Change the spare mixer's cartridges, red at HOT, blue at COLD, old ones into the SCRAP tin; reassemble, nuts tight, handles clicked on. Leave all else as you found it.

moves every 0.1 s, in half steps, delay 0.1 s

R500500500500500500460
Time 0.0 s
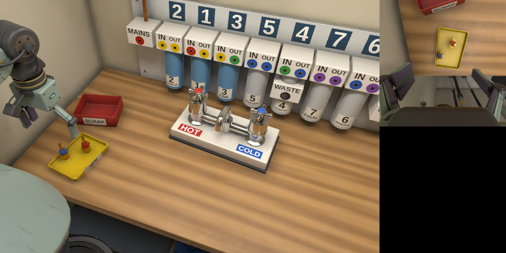C546 R417639381500600500594500465120e380601302

R504492502500498500460
R510480503500494500460e503498511
R530468506500492500460e509496527
R554464514500492500460e516494544
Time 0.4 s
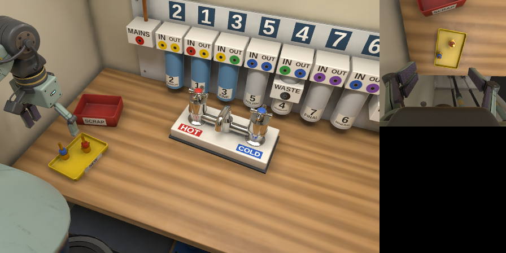C546 R419636381500600500595500468104e380601303

R577466521500492500460e523492561
R593470525500492500500e531492572
R599474526500492500500e536496579
R604478526500492500500e543494578
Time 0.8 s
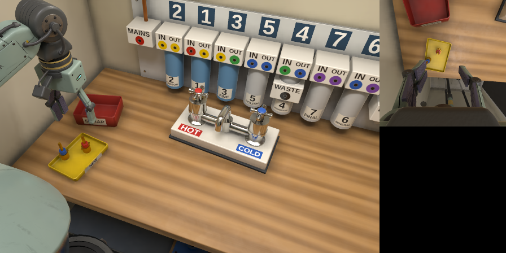C546 R435629386500600500596500474068e385599314

R604482526500492500500e550482570
R605486527500492500500e555480568
R605488527500492500500e559484568
R605490527501494498500
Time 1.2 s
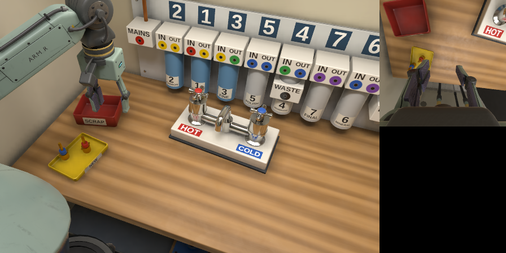C546 R457625391499600500598500479060e395596330

R604492526501494498500
R604494526501492498500
R603496528500492500500e577478548
R603498528502492501500
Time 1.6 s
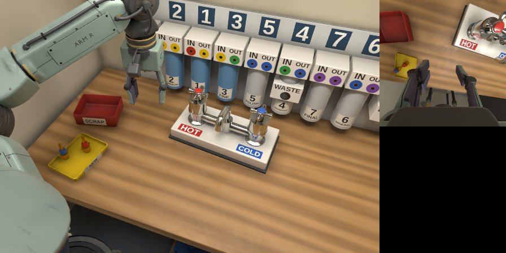C546 R479624396500600499599500485060e410593343

R599498526503492499500
R586498521501492498500
R565500518e553514536
R546500512e538520531
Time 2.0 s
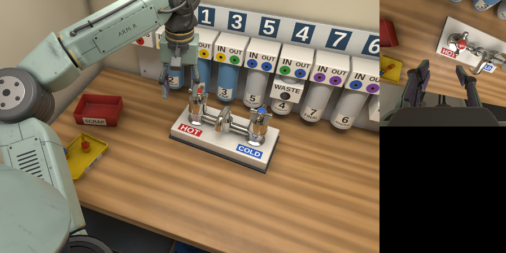C546 R498623401499600499600500490060e426590352

R529502508
R516500504
R508500502
hold
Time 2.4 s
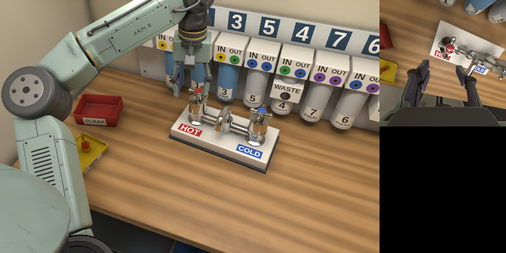C546 R504624403500600499600500490060e433593357

hold
R499500502500498500500
R503500508500486500500
R505500516500472500500
R509500527500466500500
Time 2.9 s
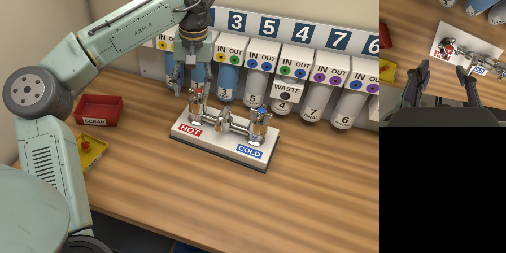C546 R504624403500600500600500494060e433593357

R511500535502464501500
R514506534502464501500
R511514528500466500500
R505526516501476498500e504504505
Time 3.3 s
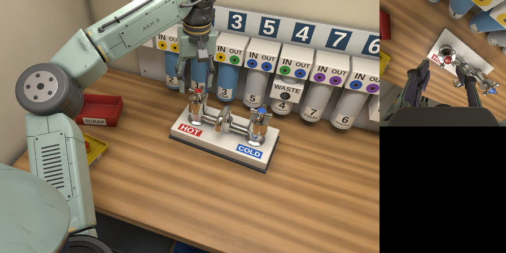C546 R507624410499600500598501519060e439592358

R502538505501488498500e491504500
R500538500e486510502
R500530500500498500500
R500520500
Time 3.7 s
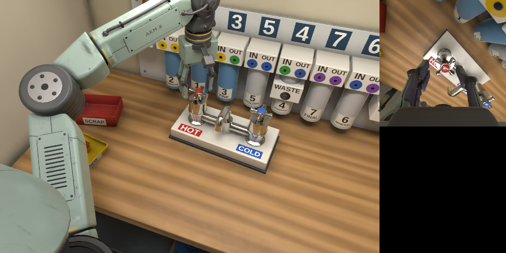C546 R507631412500600500595500530060e438594359

R500514500
hold
hold
hold
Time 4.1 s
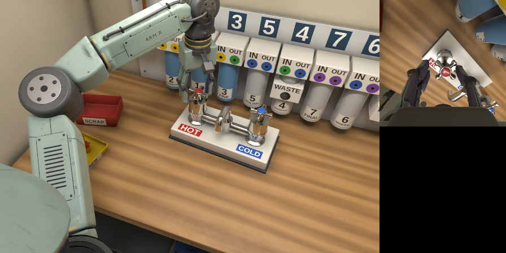C546 R507634412500600500595500531060e437595360

R500500500500500500460
R500500500500500500460
R500500500500500500460
R500500500500500500460
R500500500500500500460
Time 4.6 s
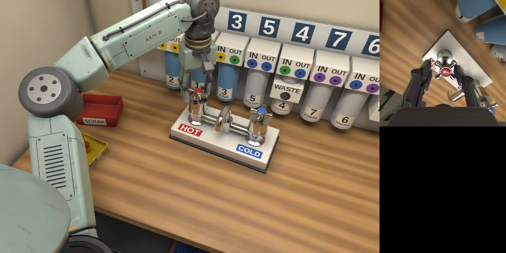C546 R507634412500600500595500531047e437595360

R498500499500500500460
hold
hold
hold
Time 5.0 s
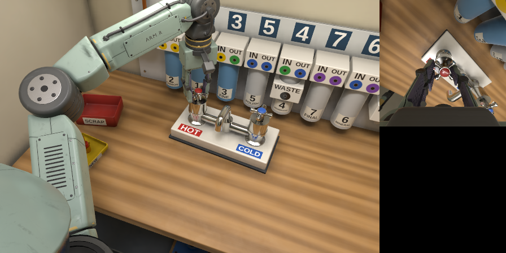C546 R508634412501600500595499531037e437595360

hold
hold
hold
R496490498
R496480498
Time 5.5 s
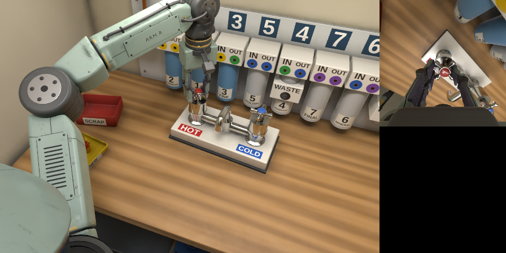C546 R508634412501600500595500531037e437595360

R497466496
R496462498499504502500
R488470505499514502500
R477478515500526500500
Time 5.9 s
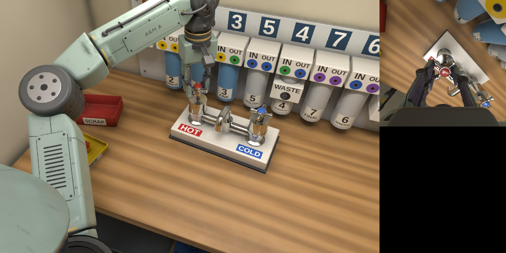C546 R507629412500600500595500530037e439594359

R453490526500534500500e482504495
R436508533500538500500e471512496
R429530538500538500500e462524499
R434550536500538500500e461534502
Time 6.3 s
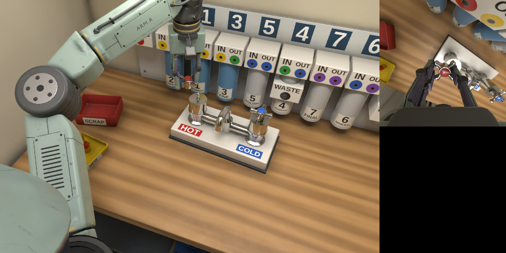C546 R499626416500600500600500508037e436594359

R446570531502538501500e460540504
R453584526502538501500e459548506
R463592519500538500500e461552505
R475592514500536500500e469550504
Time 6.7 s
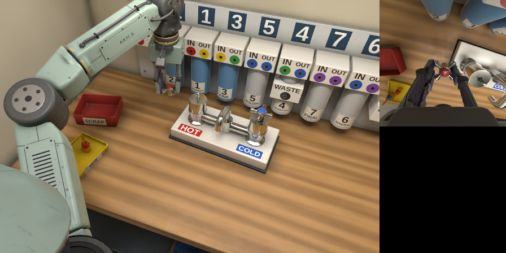C546 R487640423500600500598500480037e427603359

R485590508500536500500e475548505
R492576503500532500500e480542503
R496556500500520500500e486530502
R500540500
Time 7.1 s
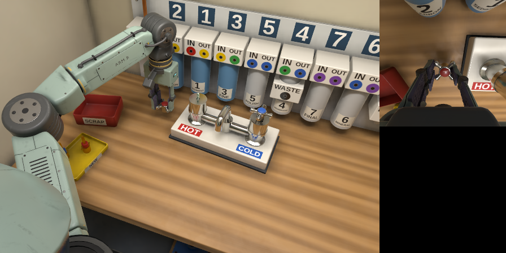C546 R483659425500600500590500456037e422613361

R500524500
R500514500500500500523
hold
hold
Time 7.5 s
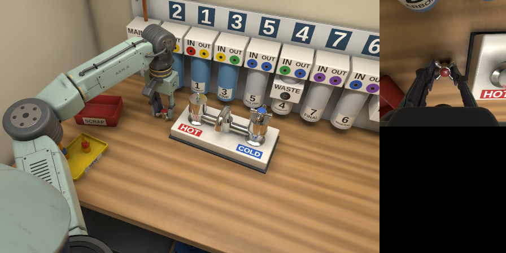C546 R483665425500600500588500453038e421616361

hold
R500500500
hold
hold
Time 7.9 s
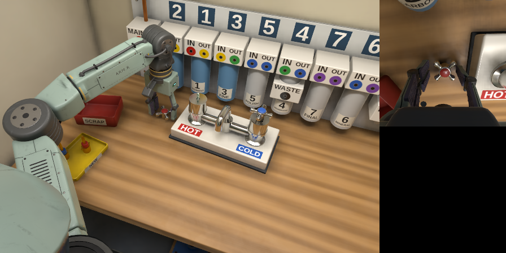C546 R483665425500600500588500453060e421616361

hold
R500484500
R500464500500504500500
R502444501500520500500
R503434499500540500506e514470498
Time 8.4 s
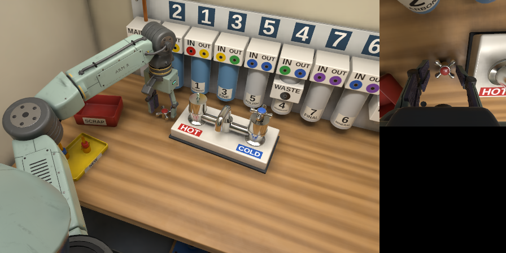C546 R483662425500600500588500452060e421615361

R505432498500568500500e516472499
R506432496500590500500e518474500
R513438493500600500500e519480503
R518440491500604500500e521480502
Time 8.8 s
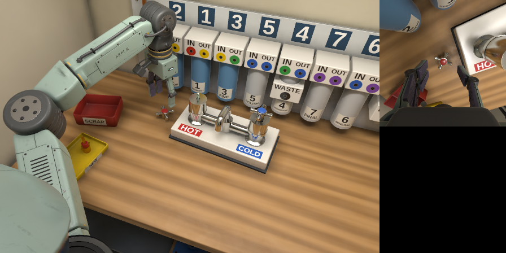C546 R484647425500600500558500419066e424610361

R523442489500604500500e527482505
R527442487500606500500e529482506
R533448483499604502500e531482505
R538454479502606501500e530486506
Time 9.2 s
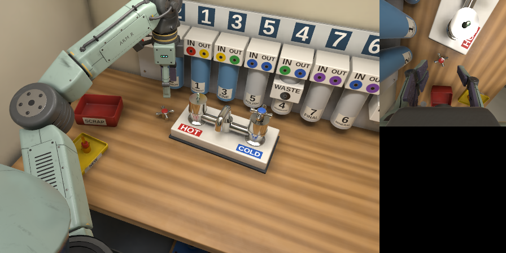C546 R488635423501600500487500401066e429606361

R543462477500604500500e532490507
R546468476500604500500e530480502
R548478477500604500500e526474498
R548486475500606500500e526488502
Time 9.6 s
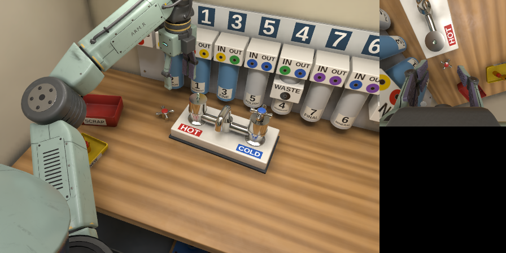C546 R497627418500600500423500436066e436602362

R545498478500604500500e524506510
R541510481500604500500e519516512
R530518486500604500500e508508506
R519528489500594500500e497504501
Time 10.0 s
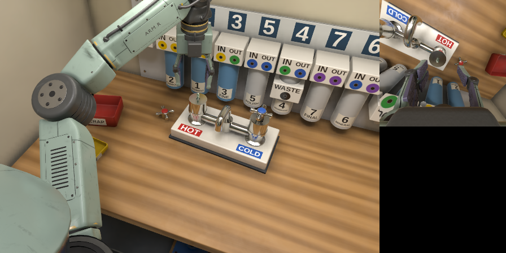C546 R506626413500600500400500507066e441602364

R507548495500560500500e484514501
R503564499500524500500
R499562502
R500546500
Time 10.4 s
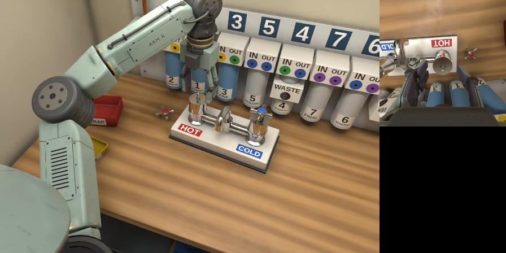C546 R509635412500600500414499551066e439605364

R500528500
R500516500498500499460
R500508500498500499460
R500502500500500500460
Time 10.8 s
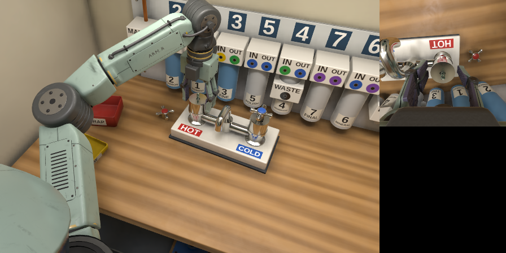C546 R509642412500600500414500551066e437610365

R500498500500500500460
R500498500500500500460
R500500500500500500490
R500500500500500500490
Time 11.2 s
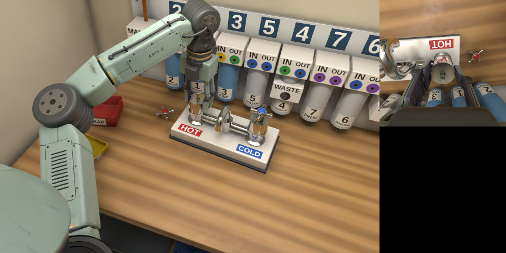C546 R509642412500600500414500551049e437610365

R500500500500500500490
hold
hold
hold
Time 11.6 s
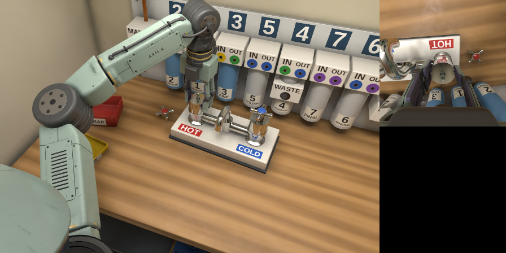C546 R509642412500600500414500551049e437610366

hold
R500486500
R500468500e505478494
R500444500e513464491
R501430498
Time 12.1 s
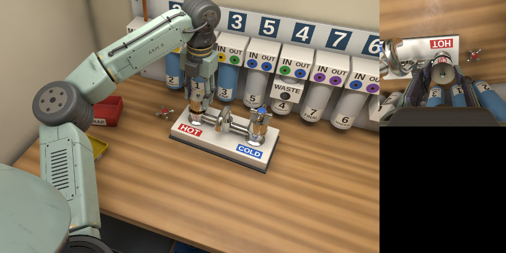C546 R509638412500600500414500551049e437608365

R499430497500502500500
R496440491500504500500
R488458467500508500500
R480474443502512501500e458486481
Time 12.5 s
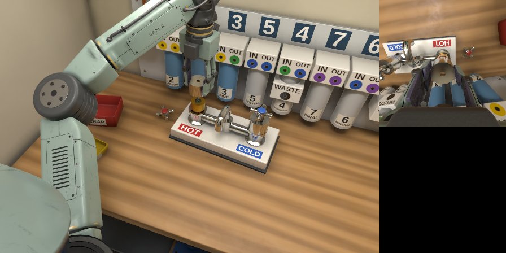C546 R508624410500600500415500552049e441601363

R475494431500512500500e445494481
R474510428498512499500e442506482
R476536432497512501500e442522486
R476560436497512501500e443532489
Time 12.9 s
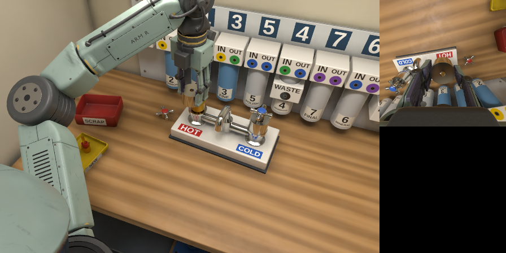C546 R503624396500600501420500560049e431600360

R482580448498512499500e442520482
R485592459498514499500e448524483
R488602467498514499500e460536491
R491602478498512499500e469552500
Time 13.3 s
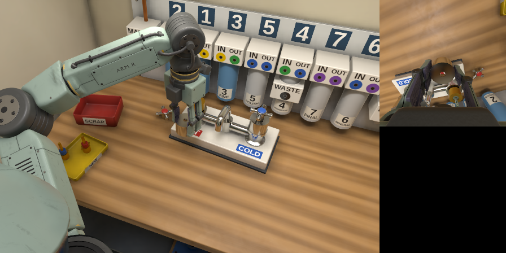C546 R499641386500600501426500567049e419605356

R496592487500512500500e478552504
R497578492500510500500e488542505
R499558497500506500500e494528504
R500538500
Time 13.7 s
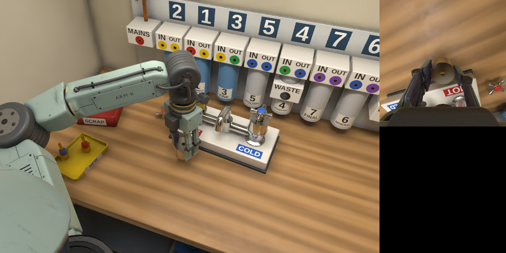C546 R498660383500600500431500573049e414615357

R500522500
R500512500500500500517
R500504500
hold
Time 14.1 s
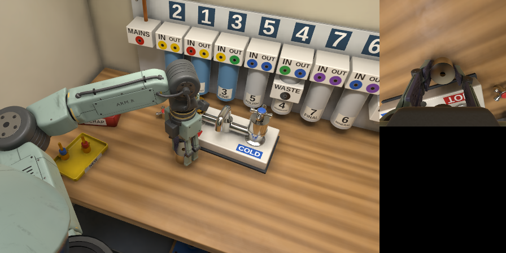C546 R498664384500600500432500573052e413618357

hold
hold
hold
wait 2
R500486500
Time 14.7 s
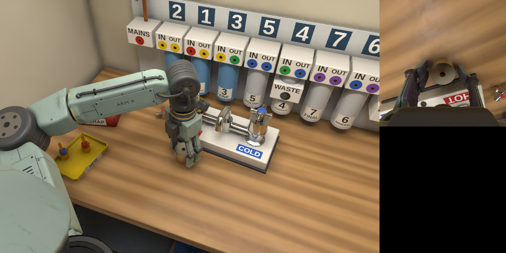C546 R498664384500600500432500573066e413618357

R500468500
R500442500e506470496
R501424503500500500488e512458495
R505406512500498500500e521452497
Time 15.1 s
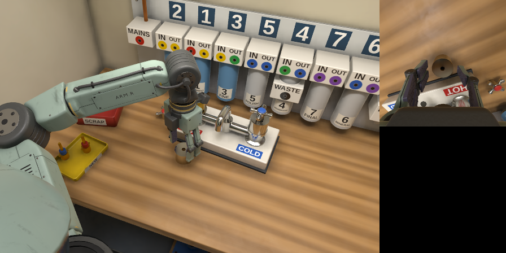C546 R498655384500600500432500573066e414615357

R509402522500496500500e530454502
R515404541500494500500e544452507
R521414560500494500500e557454511
R528432577e568464517
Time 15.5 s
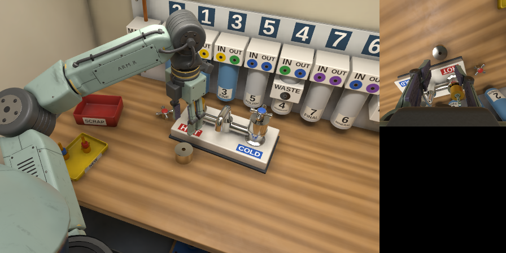C546 R501635390500600500429500571054e420605357

R529454584500496500500e572476521
R529476584500494500500e570488522
R527496574502494501500e560496519
R519516555502494501500
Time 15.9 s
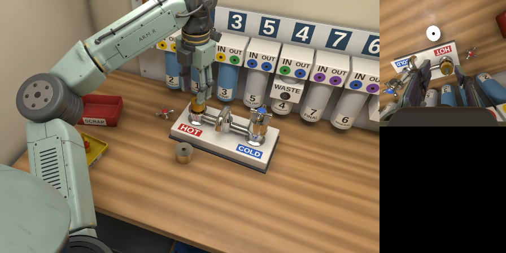C546 R507626406501600499427501568054e435600361

R510534530
R503552513503496499500
R500562504503496499500
R499556502e481520502
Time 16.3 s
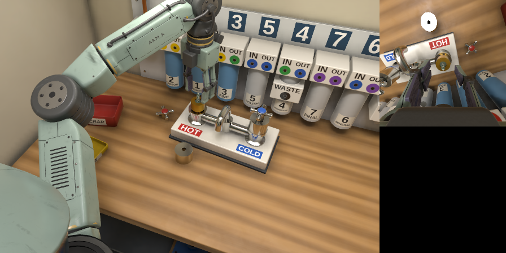C546 R509634412500600500425500566054e439603364

R500542500e487512500
R500524500e495510502
R500514500
hold
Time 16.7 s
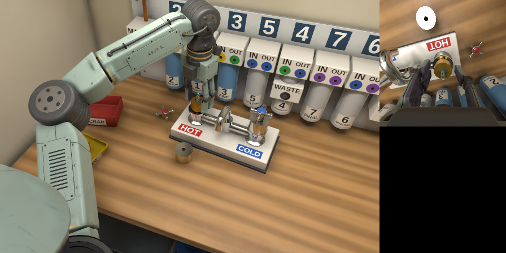C546 R509642412500600500425500566054e436607364

hold
hold
R500500500500500500460
R500500500500500500460
R500500500500500500460
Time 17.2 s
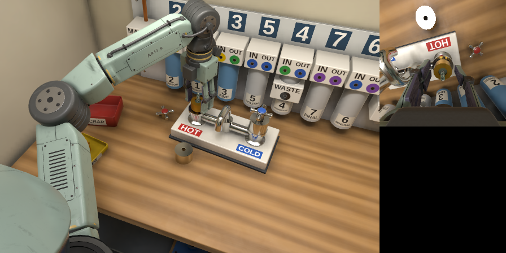C546 R509642412501600500425500566052e436607364

R500500500500500500460
R500500500500500500460
hold
hold
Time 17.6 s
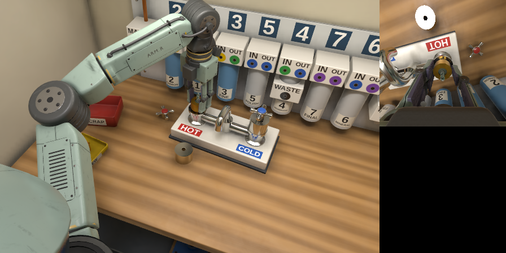C546 R509642412500600500425500566039e436607364

hold
hold
hold
R500500500500452500500
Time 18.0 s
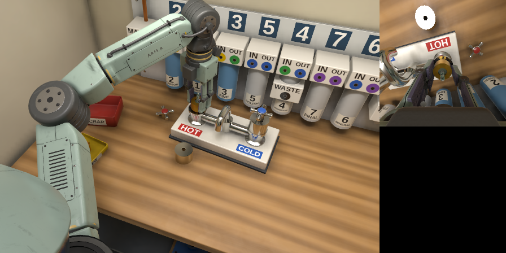C546 R509642412500600500425500566039e436607364

R500500500500404500500e500484496
R500500500500382500500e500474491
R500500500500384500500
R500500500500382500500e500478491
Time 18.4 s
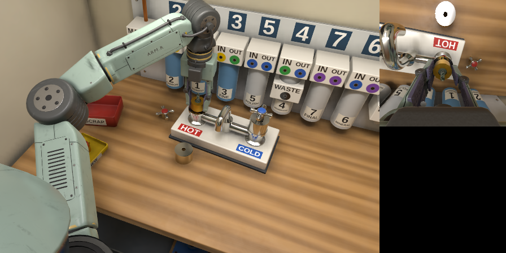C546 R509642412500600500402500518039e436605363

R500500500500380500500
R499500502500382500500e501474489
R497500501500380500500
R497500501500382500500
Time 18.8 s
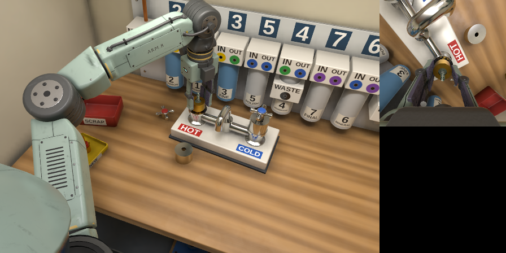C546 R509642412500600500422500438039e436600362

R497500501500382500500e499496497
R497500501500382500500
R497500501500384500500e499504502
R496500500499382502500
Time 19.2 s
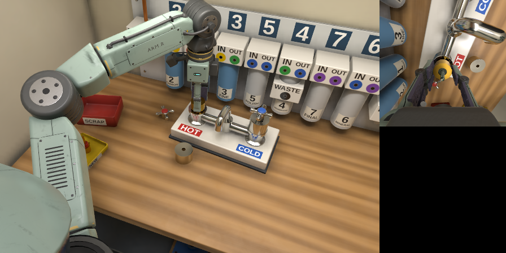C546 R509642412500600500494500400039e436598361

R496500498499384502500e500502500
R496500498499382502500
R496500498499380502500
R496500498499382502500e499504502
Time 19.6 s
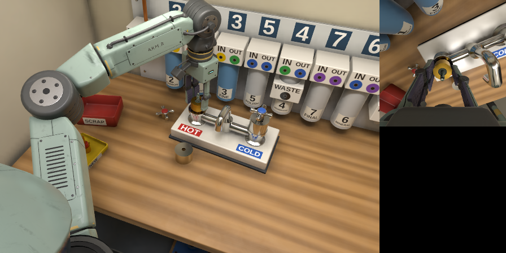C546 R509642412500600500572500430039e436598361

R496500498500384500500
R497500496500382500500e497504501
R497500496498382499500e499504502
R497500496498382499500
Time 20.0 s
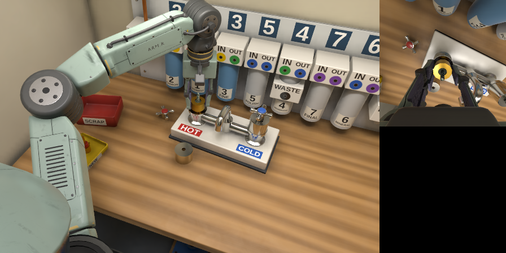C546 R509642413500600501600500507039e436598361

R497500496498384499500e497504501
R497500496500382500500
R497500496500382500500
R499500497500382500500e496504500
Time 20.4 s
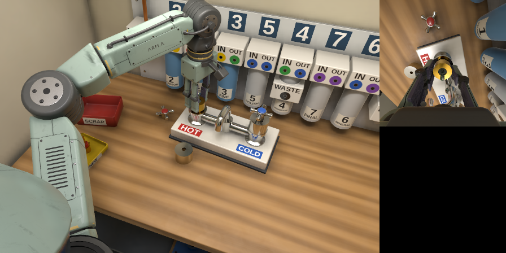C546 R509642413500600500560500580039e437598361

R499500497500388500500
R499500497500432500500
R499500497500472500500
hold
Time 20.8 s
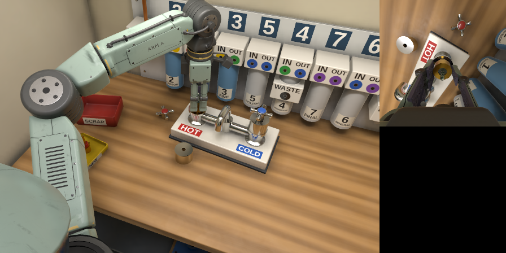C546 R509642412500600500493500600039e437598361

hold
R499500497500510500515
R499500497500526500500
R501500498500564500500
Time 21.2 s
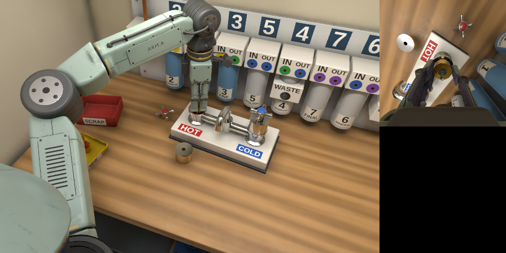C546 R509642412500600500493500600040e437598361

R502500501500602500500e500520509
R502500501498620499500
R500500500500624500500e500522509
R500500500500626500500
